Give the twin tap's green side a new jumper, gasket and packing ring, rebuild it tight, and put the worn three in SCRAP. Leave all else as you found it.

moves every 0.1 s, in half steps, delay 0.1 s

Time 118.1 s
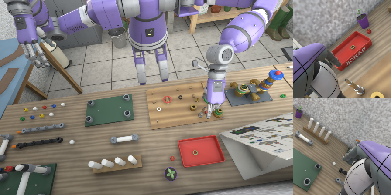C558 R396588361500600500514500401096t515488623i521606624m504606625r487607622e372600423 L554643324500600498504502600057t515501624i515401626m506456574r490460565e609573399

L540494518498500499500t501490485i500512485
L547498523t501490490i501511485
L548498524t501488495i501510490
L552500526499500502500i501510497e525502556
L558500528497500501500t501491499i501510499e524502562
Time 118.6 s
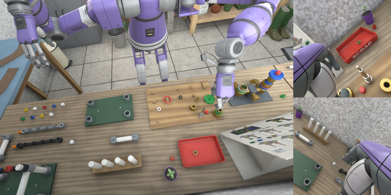C558 R396588361500600500514500401096t515488623i521606624m504606625r487607622e372600423 L563641328500600497504503600027t516482608i516422609m506456574r490460565e615573409

L557500530t500501500i500501500
L559500531t500501499i501501498m500500498r500500499
L560500529t500503500i501504500m501500500r500500501
L558500528500500500500t500498500i500504500r500500501
L560500529498500499500t500496501i500504501m500500501
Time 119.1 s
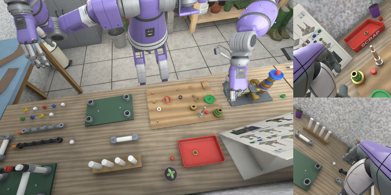C558 R396588361500600500514500401096t515488623i521606624m504606625r487607622e372600423 L578641335499600495504505600017t517475606i517431607m506456573r490460565e620576425

L558498528
L557498530t500501500i500501500
L559500531t500499499i500503499m500500499r500500499
L564502533497500501500t500500499i500501500m500500501r500500499
L570506535i500501500m500500501
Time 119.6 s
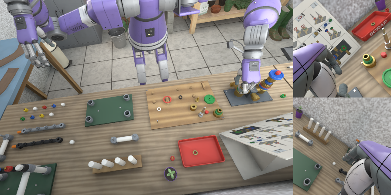C558 R396588361500600500514500401096t515488623i521606624m504606625r487607622e372600423 L594640344500600494505506600012t517473606i518436607m506456574r490460566e622580440

L556518527t501499500i500499500r500500501
L534530516i500499500r500500501
L513536505
L504530502t500499500
L499516502
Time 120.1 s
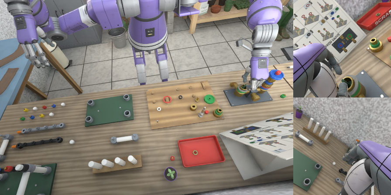C558 R396588361500600500514500401096t515488623i521606624m504606625r487607622e372600423 L606646349499600493504507600010t518471606i518435608m506456575r490460566e621583448

hold
L500500500
hold
Lt499498500i500503500
Lt499495500i500505500
Lt500496500
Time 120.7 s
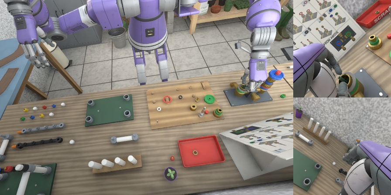C558 R396588361500600500514500401096t515488623i521606624m504606625r487607622e372600423 L606648349499600493504507600009t518470606i518436608m506456575r490460566e621583448

Lt500497500i500505500
Li500505500
Lt500498500i500505500
Lt500498500i500505500
Lt500497500i500505500
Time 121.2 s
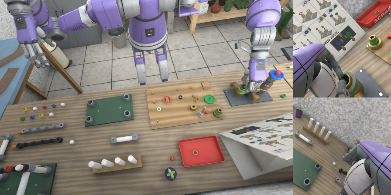C558 R396588361500600500514500401096t515488623i521606624m504606625r487607622e372600423 L606648349499600493504507600000t517465606i518444608m506456575r490460566e621583448

Lt500499500i500501500
Lt501500499i501502498m500500499r500500499
L500498500t501499498i501503497m500500497r500500497
L500486500t501497498i501504498
L500472500t500497499i500503499m500500497r500500497
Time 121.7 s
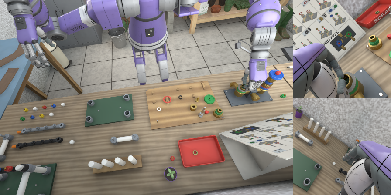C558 R396588361500600500514500401096t515488623i521606624m504606625r487607622e372600423 L606648349499600493504507600000t518465606i519446607m506456574r490460565e621583448

L498458499m500500497r500500497
L495450496m500500497r500500497
L480436481t500497499m500500497r500499498
L459432462
L440454441m500500498r500499499
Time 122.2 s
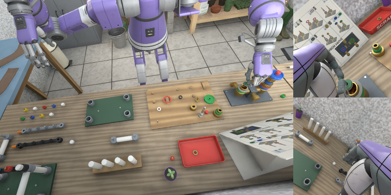C558 R396588361500600500514500401096t515488623i521606624m504606625r487607622e372600423 L604637348499600493504507600000t518464606i519447608m507456569r490459560e621582448

L426486429e499462407
L420508422e493460396
L418514421e482464391
L421520424e474474394
L417514423498502499500
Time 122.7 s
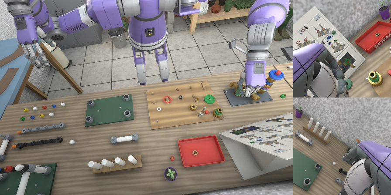C558 R396588361500600501514501401096t515488623i521606624m504606625r487607622e372600423 L586633330499600494504506600000t517464606i519447608m507456567r490458559e620574425

L421516424
L419518424
L419518424
L417516423e435500404
L419516424e432500414
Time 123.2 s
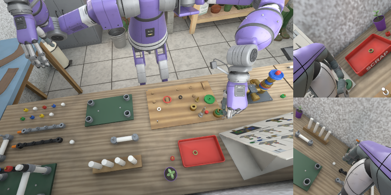C558 R396588361500600500514500401096t515488623i521606624m504606625r487607622e372600423 L568636313499600494505506600000t517464606i519447608m507456567r490458559e609571398

L420516422
L421518424
L420518422
L421528424
L426540429498502499500e405534442
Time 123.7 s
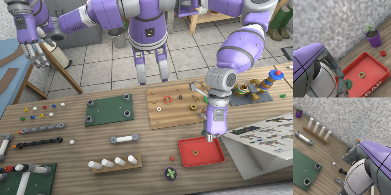C558 R396588361500600500514500401096t515488623i521606624m504606625r487607622e372600423 L545641291499600494505506600000t517464606i519447608m507456567r490458559e589574377

L445562445e418542458
L464578461e432554470
L482576480e457552484
L495558491e478538495
L503542499e490526498
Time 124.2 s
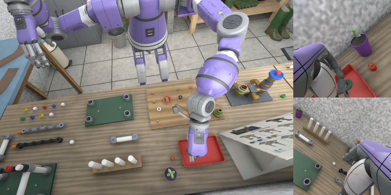C558 R396588361500600500514500401096t515488623i521606624m504606625r487607622e372600423 L531657278500600494506506600000t517464606i519447608m507456567r490458559e570585367

L502530501
L503514499
hold
hold
hold
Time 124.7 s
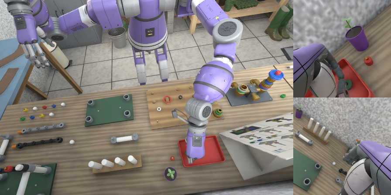C558 R396588361500600500514500401096t515488623i521606624m504606625r487607622e372600423 L531663278500600493506507600000t517464606i519447608m507456567r490458559e568589367

Lt500499499i500502499
Lt500499500i500501500
Lt500501500i500499500
L500496500t500502500i500498500
L500480500t500503500i500497500
L501460503t500503500i499497500
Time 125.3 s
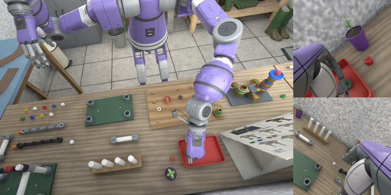C558 R396588361500600500514500401096t515488623i521606624m504606625r487607622e372600423 L532663278500600493506507600000t517465606i519445608m507456567r490458559e568589367

L503434508t500507501i499491499m500500503r500501502
L507420520t500504500m500500502r500501504e537444511
L515422547m500500502r500501505
L527440576t500499500m500500505r500500504
L534462596
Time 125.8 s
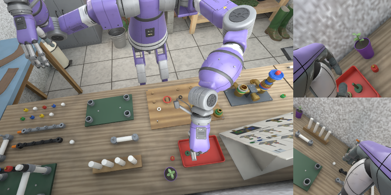C558 R396588361500600500514500401096t515488623i521606624m504606625r487607622e372600423 L533648282500600493506507600010t517471606i518436607m507456569r490460563e576578369

L539480607e586472559
L538492613502498501500r500500501e580478563
L537492610
L537496610
L538494608
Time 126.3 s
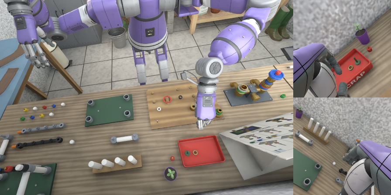C558 R396588361501600500514500401096t515488623i521606624m504606625r487607622e372600423 L542641309500600492505508600009t517470606i518435607m507456574r490459566e598571385

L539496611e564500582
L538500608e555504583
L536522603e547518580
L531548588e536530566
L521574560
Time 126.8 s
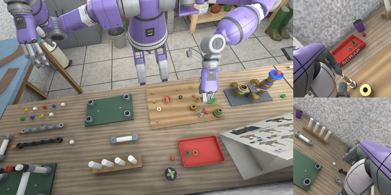C558 R396588361501600500514500401096t515488623i521606624m504606625r487607622e372600423 L551641336500600492505508600009t517470606i518435607m507456574r490459566e613573405

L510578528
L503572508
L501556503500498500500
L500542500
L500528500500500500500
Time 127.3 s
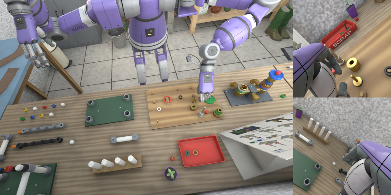C558 R396588361500600500514500401096t515488623i521606624m504606625r487607622e372600423 L554659344500600493505507600009t517470606i518435607m507456574r490459566e615582409

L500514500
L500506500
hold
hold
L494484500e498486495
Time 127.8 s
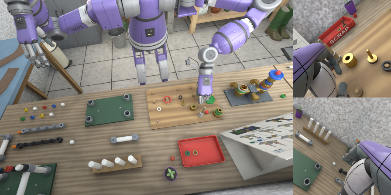C558 R396588361500600500514500401096t515488623i521606624m504606625r487607622e372600423 L554662344500600493505507600009t517470606i518435607m507456574r490459566e615584408

L482470497
L463466491
L444476488
L437484485
L441494487e463500442
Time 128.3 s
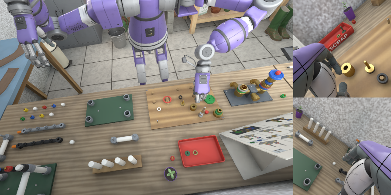C558 R396588361500600500514500401096t515488623i521606624m504606625r487607622e372600423 L548657343500600493505507600009t517470606i518435607m507456574r490459566e612582402

L464514494e473506461
L484530498
L498532499
L500528500
L500514500
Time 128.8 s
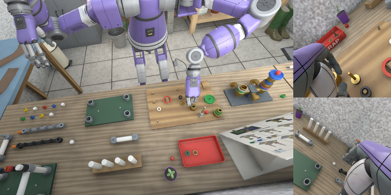C558 R396588361500600500514500401096t515488623i521606624m504606625r487607622e372600423 L539661341500600493505507600009t517470606i518435607m507456574r490459566e606584394

hold
hold
hold
L498484499
L494468498
L483464495
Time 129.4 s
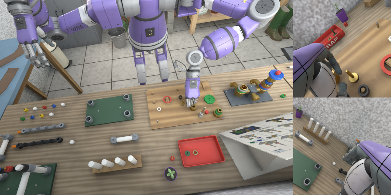C558 R396588361500600500514500401096t515488623i521606624m504606625r487607622e372600423 L539662341500600493505507600009t517470606i518435607m507456574r490459566e606585394

L473476493
L476502495e480496475
L488524497e485510483
L498532499
L500526500
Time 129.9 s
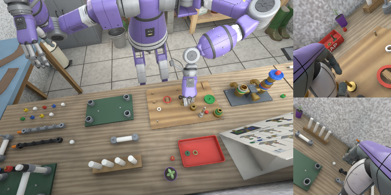C558 R396588361500600500514500401096t515488623i521606624m504606625r487607622e372600423 L535659340500600493505507600009t517470606i518435607m507456574r490459566e603584390

L500516500
hold
hold
hold
Lt500495500i500504501
hold
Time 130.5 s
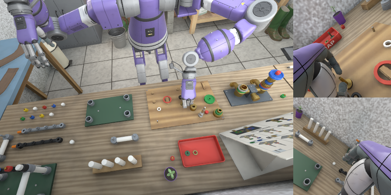C558 R396588361500600500514500401096t515488623i521606624m504606625r487607622e372600423 L535662340500600493505507600009t517470606i518436607m507456574r490459566e603586389

Li500505500
Li501506500
Lt500499500i501505500
Lt500499500i501505500
Lt500498500i500505500
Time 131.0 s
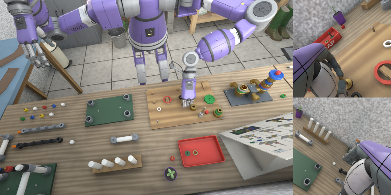C558 R396588361500600500514500401096t515488623i521606624m504606625r487607622e372600423 L535662340500600493505507600000t517465607i519444608m507456574r490459566e603586389

Lt500497500i500505500
Lt500500499i500501499
Lt501498498i501503497m500500498r500500498
L502490501m500500497r500500497
L504472500t501496498i501504498m500500497r500500497
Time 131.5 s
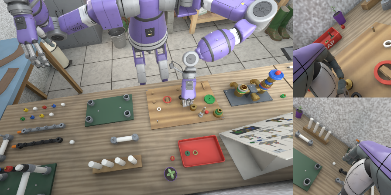C558 R396588361500600500514500401096t515488623i521606624m504606625r487607622e372600423 L535662340500600493505507600000t518465606i519447608m507456573r490459565e603586389

L519450501m500500497r500500497
L541440506t500497499i500503499m500500497r500500497e535456542
L567442510m500500497r500500497e551458571
L588456512e557472593
L602470514m500500498r500499498e553482604
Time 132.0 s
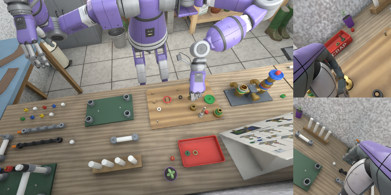C558 R396588361501600500514500401096t515488623i521606624m504606625r487607622e372600423 L545650341500600493505507600000t517464606i519447608m507456568r490459560e609579398

L609476514
L607476513
L609476512
L607476513
L607476513
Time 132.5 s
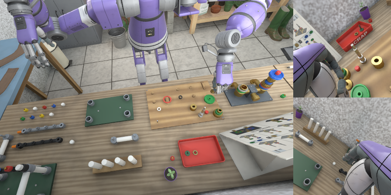C558 R396588361501600500514500401096t515488623i521606624m504606625r487607622e372600423 L572644345499600493505507600000t517464606i519447608m507456566r490458559e620577426

L607476513
L605476513
L599478512
L591482511
L568496508
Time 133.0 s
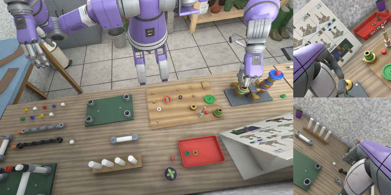C558 R396588361501600500514500401096t515488623i521606624m504606625r487607622e372600423 L598637348499600493504507600000t517464606i519447608m507456566r490458559e622582446

L542514504
L518522503
hold
L502504501
hold
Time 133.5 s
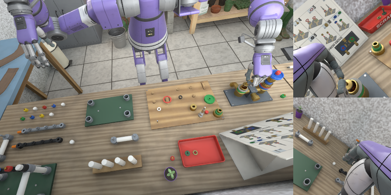C558 R396588361500600500514500401096t515488623i521606624m504606625r487607622e372600423 L606640349499600493505507600000t517464606i519447608m507456566r490458559e621583449

hold
L498504495
L499510493
L500516496
L501520498
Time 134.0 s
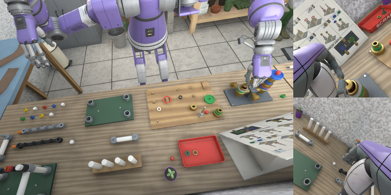C558 R396588361500600500514500401096t515488623i521606624m504606625r487607622e372600423 L606641348500600493505507600000t517464606i519447608m507456566r490458559e621582448

L500522500
L500522500
L500522500
L500520500
hold
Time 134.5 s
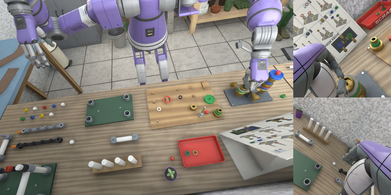C558 R396588361500600500514500401096t515488623i521606624m504606625r487607622e372600423 L606647348500600493505507600000t517464606i519447608m507456566r490458559e622582447

L500504500
hold
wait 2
Lt500498499i500502499
Lt500500501i500501500
L500498500t500501500i500499500
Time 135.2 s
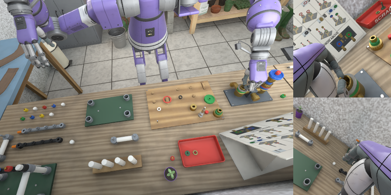C558 R396588361500600500514500401096t515488623i521606624m504606625r487607622e372600423 L606648348500600493505507600000t517464606i519447608m507456566r490458559e622582447

Lt500502500i500498500
L500490500t500502500i500497500
L500482500t500503500i499497500
L500476500t500508500i499490500m500500503r500501503
L500478500t499512500i498485499m500500505r500501505
